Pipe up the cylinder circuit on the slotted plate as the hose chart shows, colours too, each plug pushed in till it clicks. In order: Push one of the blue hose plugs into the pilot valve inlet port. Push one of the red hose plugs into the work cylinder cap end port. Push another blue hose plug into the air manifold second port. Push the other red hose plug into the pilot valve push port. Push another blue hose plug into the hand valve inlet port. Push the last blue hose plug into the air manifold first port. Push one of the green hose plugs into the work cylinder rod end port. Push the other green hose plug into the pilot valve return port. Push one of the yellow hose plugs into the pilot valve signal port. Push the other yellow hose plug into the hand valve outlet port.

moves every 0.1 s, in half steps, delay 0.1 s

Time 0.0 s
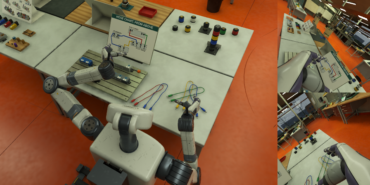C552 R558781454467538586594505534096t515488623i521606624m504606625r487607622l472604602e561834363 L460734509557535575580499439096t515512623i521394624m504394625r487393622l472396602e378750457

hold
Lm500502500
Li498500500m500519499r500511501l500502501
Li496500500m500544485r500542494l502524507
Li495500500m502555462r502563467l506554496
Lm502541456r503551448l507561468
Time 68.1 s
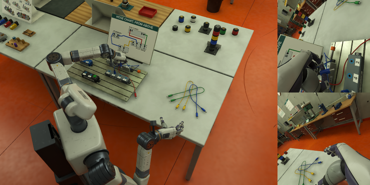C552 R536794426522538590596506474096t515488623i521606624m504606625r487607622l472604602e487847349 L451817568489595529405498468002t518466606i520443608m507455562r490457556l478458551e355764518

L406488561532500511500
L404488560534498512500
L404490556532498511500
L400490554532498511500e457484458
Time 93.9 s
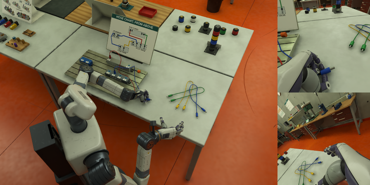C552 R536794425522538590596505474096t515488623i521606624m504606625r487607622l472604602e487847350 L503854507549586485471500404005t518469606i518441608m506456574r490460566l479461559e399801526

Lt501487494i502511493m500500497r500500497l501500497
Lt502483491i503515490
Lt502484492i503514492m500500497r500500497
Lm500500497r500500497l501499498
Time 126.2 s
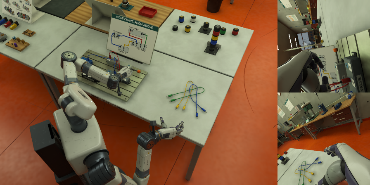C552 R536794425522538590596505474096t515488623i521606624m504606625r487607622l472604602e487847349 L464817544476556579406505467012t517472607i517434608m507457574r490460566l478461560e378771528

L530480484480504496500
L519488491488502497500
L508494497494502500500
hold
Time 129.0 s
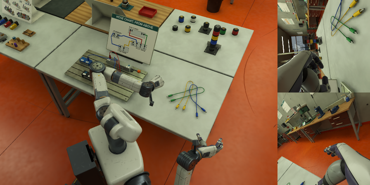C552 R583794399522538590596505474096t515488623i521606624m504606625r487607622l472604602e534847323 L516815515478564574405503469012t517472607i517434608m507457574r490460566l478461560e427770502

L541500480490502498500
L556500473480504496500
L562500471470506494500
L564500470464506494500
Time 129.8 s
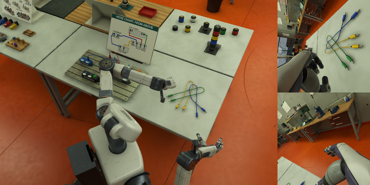C552 R583794399522538590596506474096t515488623i521606624m504606625r487607622l472604602e534847323 L539817503487588545403498476012t517472607i517434608m507457574r490460566l478461560e444767505

L566510471460506492500e539494501
L566512471462508493500e541494500
L567514469462508493500
L567516469460508492500
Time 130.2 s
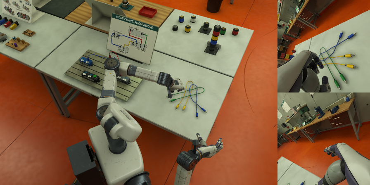C552 R583794399522538590596505474096t515488623i521606624m504606625r487607622l472604602e534847323 L553819496493598520402497481012t517472607i517434608m507457574r490460566l478461560e453767505

L566518471462506493500
L567520474462506493500
L565524473461508495500
L564526475460508492500
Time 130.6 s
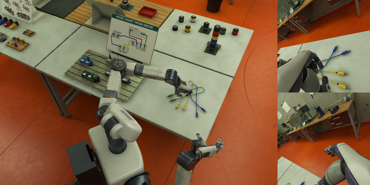C552 R583794399522538590596506474096t515488623i521606624m504606625r487607622l472604602e534847323 L566823489497600494401496487012t517472607i517434608m507457574r490460566l478461560e462770504

L564530475460506492500
L562536476462506493500
L557540476462506493500
L550544477464506494500
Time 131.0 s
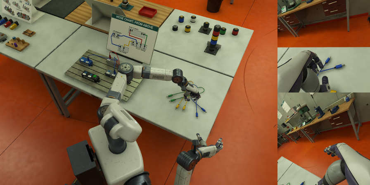C552 R583794399522538590596506474096t515488623i521606624m504606625r487607622l472604602e534847323 L579830483500595468400498492012t517472607i517434608m507457574r490460566l478461560e472777502

L543548481467506495500
L534552481474504496500
L525552482480504496500e527542481
L515546485489502495500e518528488
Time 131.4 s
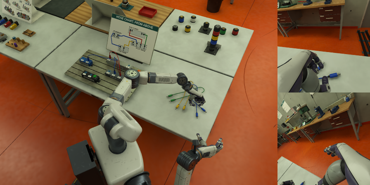C552 R583794399522538590596506474096t515488623i521606624m504606625r487607622l472604602e534847323 L586839478501587450400499496012t517472607i517434608m507457574r490460566l478461560e480787497

L507536488
L500522494
hold
hold
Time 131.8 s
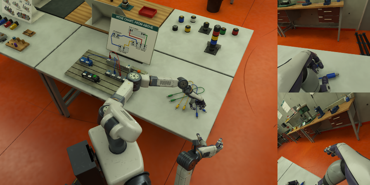C552 R583794399522538590596505474096t515488623i521606624m504606625r487607622l472604602e534847323 L587844477502586449400500497012t517472607i517434608m507457574r490460566l478461560e481790497

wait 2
L500508494
L500518489499502502500
L499528482
L499530482500504500500
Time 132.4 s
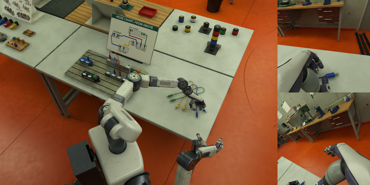C552 R583794399522538590596506474096t515488623i521606624m504606625r487607622l472604602e534847323 L587846476501586448400500497012t517472607i517434608m507457574r490460566l478461560e482791496

L498530484
L500530489500502500500
L500524494
L500518496
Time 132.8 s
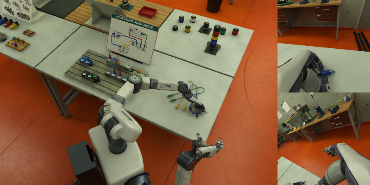C552 R583794399522538590596506474096t515488623i521606624m504606625r487607622l472604602e534847323 L586852473500586448400500499012t517472607i517434608m507457574r490460566l478461560e482794495

hold
L500504500
hold
hold
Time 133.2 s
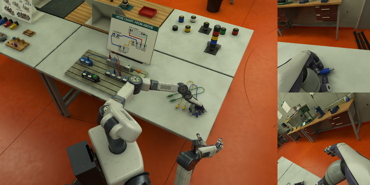C552 R583794399522538590596505474096t515488623i521606624m504606625r487607622l472604602e534847323 L586854472500586448400500499012t517472606i518434608m507457574r490460566l478461560e483795494

hold
Lt500495500i500505500
hold
hold
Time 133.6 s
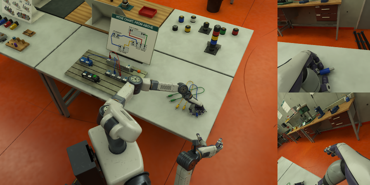C552 R583794399522538590596505474096t515488623i521606624m504606625r487607622l472604602e534847323 L586854472500586448400500499007t518469606i518437608m507457574r490460566l478461560e483795494

Li501505500
hold
Lt500498500i501505500
Lt500499499i500503499
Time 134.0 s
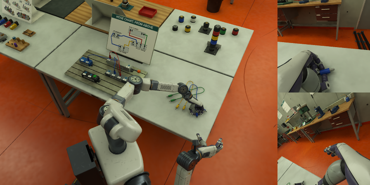C552 R583794399522538590596506474096t515488623i521606624m504606625r487607622l472604602e534847323 L586854472500586448400500499003t518467606i519441608m507457574r490460566l479461560e483795494

Lt501491496i502509495m500500498r500500498l500500498
Lt502485492i503515491m500500497r500500497l501500497
Lt502483492i503516491m500500497r500500497
Lt501485493i502514492m500500497r500500497l501499497
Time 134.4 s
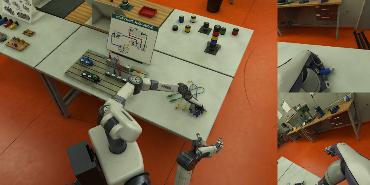C552 R583794399522538590596506474096t515488623i521606624m504606625r487607622l472604602e534847323 L586854472500586448400500499001t518466605i519443607m507457571r490460563l479461557e483795494

Lt501484492i503514492m500500497r500500497
Li503515491m500500497r500500497l500500498
Lt502483491m500500497r500500497l500500498
Lm500500497l500500498
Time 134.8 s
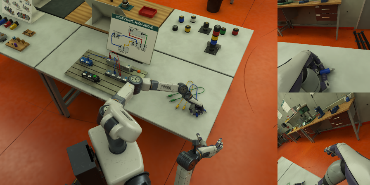C552 R583794399522538590596505474096t515488623i521606624m504606625r487607622l472604602e534847323 L586854472500586448400500499001t518466606i519443607m507457568r490460560l479460554e483795494

Lm500500497r500499497l500499498
L500498500i503516490m500500497l500499498
L502480501t502482490i504517490m500499498
L503458503503500499500t502484491i503515491m500499498r499499499l500499498
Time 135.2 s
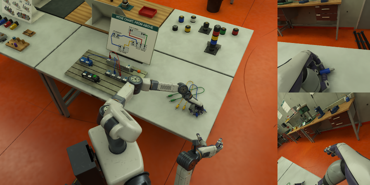C552 R583794399522538590596506474096t515488623i521606624m504606625r487607622l472604602e534847323 L586853472500586448400499499001t518465606i519443607m507456564r491459557l478459552e482794495

L506432507512502498500t501488494i502512494r499499499
L507420509520506498500t501492496i502508496m500499498e501442513
L513408512529510497500t501491495i502509495m500499499r500498499e509432510
L514406512534512497500e510430506
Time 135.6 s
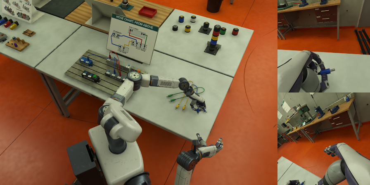C552 R583794399522538590596505474096t515488623i521606624m504606625r487607622l472604602e534847323 L588838475500591459400501503002t518466606i520443608m507455562r490458556l478458551e482784497

L516404513536512496500t501488494i500511494
L518404514536512496500t501491496i499509496
L520402515538512496500t501490495i500509495
L520406515536512496500t501491496
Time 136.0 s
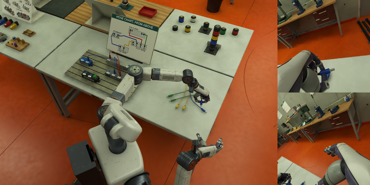C552 R583794399522538590596506474096t515488623i521606624m504606625r487607622l472604602e534847323 L591820478500599483401502511002t517466606i518443608m507455562r490457556l478458550e485772497

L523404514536510496500e518436488
L523404514536510496500
L524404510538512496500
L526406511538512496500
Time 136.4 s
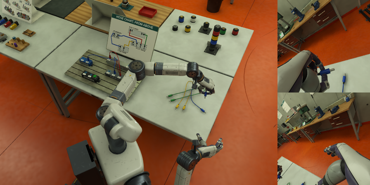C552 R583794399522538590596506474096t515488623i521606624m504606625r487607622l472604602e534847323 L596801482503600508402502519002t517466606i518443608m507455562r490457556l478458550e490760494

L527410509536512496500
L527414507535510495500
L526424504530508495500e524454473
L523434501525508497500e521458474
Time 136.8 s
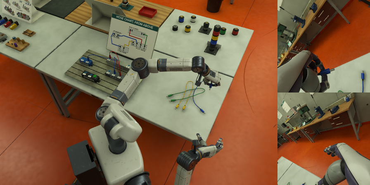C552 R583794399522538590596505474096t515488623i521606624m504606625r487607622l472604602e534847323 L601783484508595531403500526002t517466606i518443608m507455562r490457556l478458550e495751489

L518450499516506498500
L516462498509502499500
hold
L504492500
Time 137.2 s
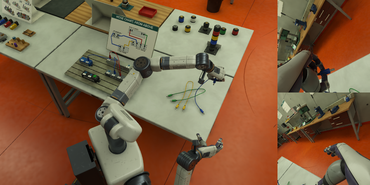C552 R583794399522538590596506474096t515488623i521606624m504606625r487607622l472604602e534847323 L605775484509592538404498528002t517466606i518443608m507455562r490457556l478458550e498747485

hold
hold
hold
hold
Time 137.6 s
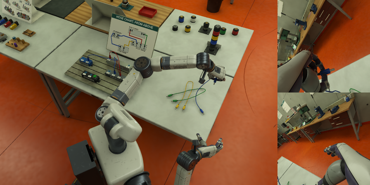C552 R583794399522538590596506474096t515488623i521606624m504606625r487607622l472604602e534847323 L604775484509592538404498528002t517466606i518443608m507455562r490457556l478458550e498747485

hold
L501502498
hold
hold
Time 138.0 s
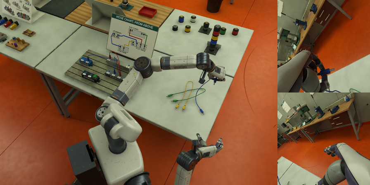C552 R583794399522538590596506474096t515488623i521606624m504606625r487607622l472604602e534847323 L605775484509592538404498528002t517466606i518443608m507455562r490457556l478458550e499747485

hold
Lt500491495
hold
hold
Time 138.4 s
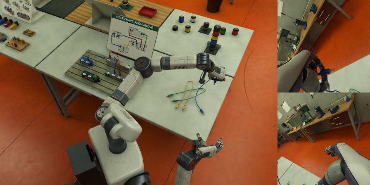C552 R583794399522538590596506474096t515488623i521606624m504606625r487607622l472604602e534847323 L605775484509592538404498528002t517466606i518443608m507455562r490457556l478458550e499747485

hold
B500501501
B496507507
L499500502 B488516519
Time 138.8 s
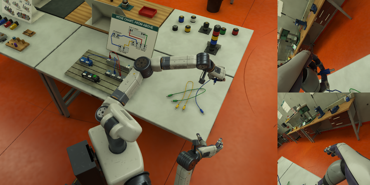C552 R583794400522538590597506474096t515488623i521606624m504606625r487607622l472604602e533847324 L604776485509592538404498528002t517466606i518443608m507455562r490457556l478458550e497747486

B480528534
B473540547
B469549556
B468555561
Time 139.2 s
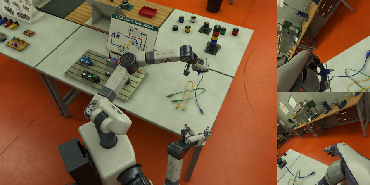C552 R562794424510538592599506486096t515488623i521606624m504606625r487607622l472604602e522847342 L572776511504592539401498516002t517466606i518443608m507455562r490457556l478458550e466747499

B470557563
B474554559
B479549553
B486539542
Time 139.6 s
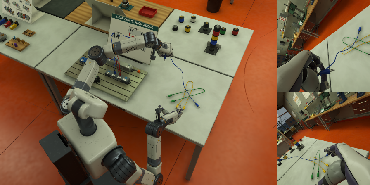C552 R528794456495539592600505503096t515488623i521606624m504606625r487607622l472604602e504847368 L523775544498592539400498499002t517466606i518443608m507455562r490457556l478458550e422747514

B491528530
B496514515
hold
hold
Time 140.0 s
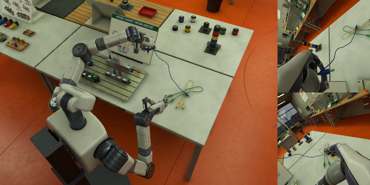C552 R517794467490539592599505509096t515488623i521606624m504606625r487607622l472604602e497847378 L506775554496592538400498493002t517466606i518443608m507455562r490457556l478458550e407747518

hold
hold
hold
hold
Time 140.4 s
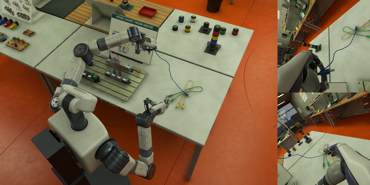C552 R517794466490538592599505509096t515488623i521606624m504606625r487607622l472604602e498847377 L508775553495592539400498493002t517466606i518443608m507455562r490457556l478458550e408747517

hold
hold
hold
hold
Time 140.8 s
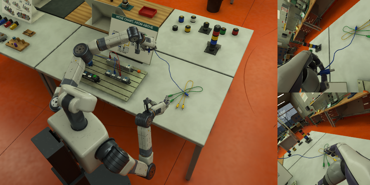C552 R518794466490538592599506509096t515488623i521606624m504606625r487607622l472604602e498847377 L508775553495592539400498493002t517466606i518443608m507455562r490457556l478458550e408747517

hold
hold
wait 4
L512492492503506499500t500491496
L524482484508512497500
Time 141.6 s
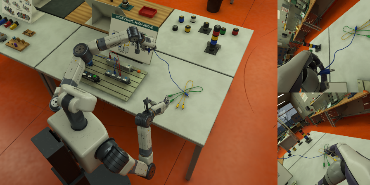C552 R517794466490538592599506509096t515488623i521606624m504606625r487607622l472604602e498847377 L508775553496592539400498494002t516466606i518443608m507455562r490457556l478458550e408747517

L533476479515522495500
L533476479520528493500
L531476478521532491500
L531472478521534491500
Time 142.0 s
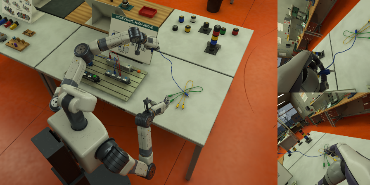C552 R518794466490538592599506509096t515488623i521606624m504606625r487607622l472604602e498847377 L515770549507587550401502511002t516466606i518443608m507455562r490457556l478458550e409747517

L533470479523534492500
L533470479523534492500
L533470479523534492500
L530468480521536491500t501490495i502510494
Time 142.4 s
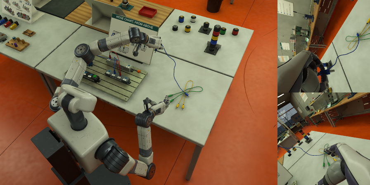C552 R518794466490538592599506509096t515488623i521606624m504606625r487607622l472604602e498847377 L522764545525577559406503535002t516466606i518443608m507455562r490457556l478458550e411748517

L527468481521536491500t501491496i502509495e507502499
L527468483521534491500t501489495i502511494e505500498
L524466484521530491500t502488493i503512492
L524464484518528492500t502491495i502509495
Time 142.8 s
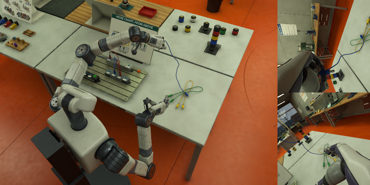C552 R517794466490538592599505509096t515488623i521606624m504606625r487607622l472604602e497847377 L528757542543566561417502556002t515466606i518443608m507455562r490457556l478458550e412748516

L525452482513520495500
L523440481
L510430487503504499500
L492428494
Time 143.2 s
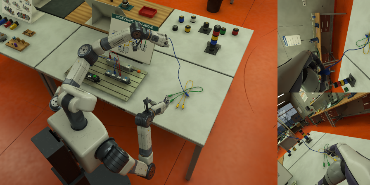C552 R518794466490538592599506509096t515488623i521606624m504606625r487607622l472604602e497847377 L532746539550562561423500564002t515466606i519443608m507455562r490457556l478458550e417745513

L468444509
L454462518
L453482520e462492513
L463490515e466494510
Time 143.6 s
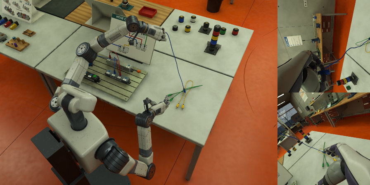C552 R517794466490538592599506509096t515488623i521606624m504606625r487607622l472604602e497847377 L525737541550561561423500564002t515466606i519443608m507455562r490457556l478458550e413742514

L482496508
hold
hold
hold
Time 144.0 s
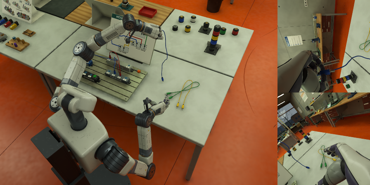C552 R518794466490538592599506509096t515488623i521606624m504606625r487607622l472604602e498847377 L523737542550562561423500564002t515466606i519443608m507455562r490457556l478458550e411741515

hold
hold
hold
hold
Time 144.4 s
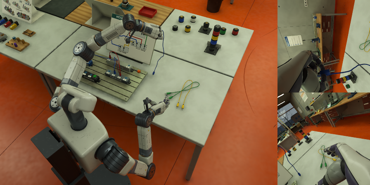C552 R517794466490538592599506509096t515488623i521606624m504606625r487607622l472604602e498847377 L523737542550562561423500564002t515466606i519443608m507455562r490457556l478458550e411741515

hold
hold
hold
hold
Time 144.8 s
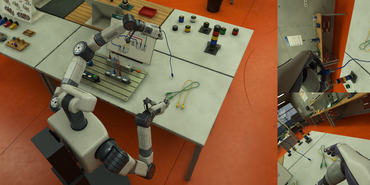C552 R517794466490538592599506509096t515488623i521606624m504606625r487607622l472604602e498847377 L523737542550562561423500564002t515466606i519443608m507455562r490457556l478458550e411741515

hold
hold
hold
hold
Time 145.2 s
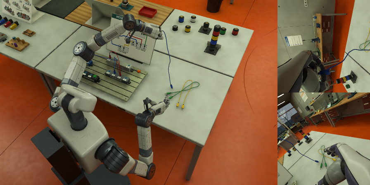C552 R517794466490538592599506509096t515488623i521606624m504606625r487607622l472604602e498847377 L523737542550562561423500564002t515466606i519443608m507455562r490457556l478458550e411741515

hold
hold
Lt502491495i501508496
hold
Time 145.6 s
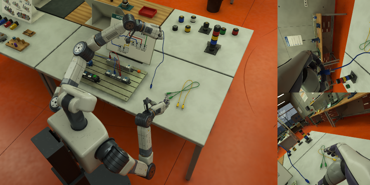C552 R517794466490538592599506509096t515488623i521606624m504606625r487607622l472604602e498847377 L523737542550562561423500564002t516466606i519443608m507455562r490457556l478458550e411741515

hold
hold
hold
hold
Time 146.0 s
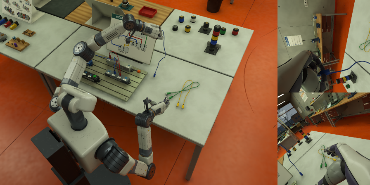C552 R517794466490538592599506509096t515488623i521606624m504606625r487607622l472604602e498847377 L523737542550562561423500564002t516466606i519443608m507455562r490457556l478458550e411741515

hold
hold
hold
hold
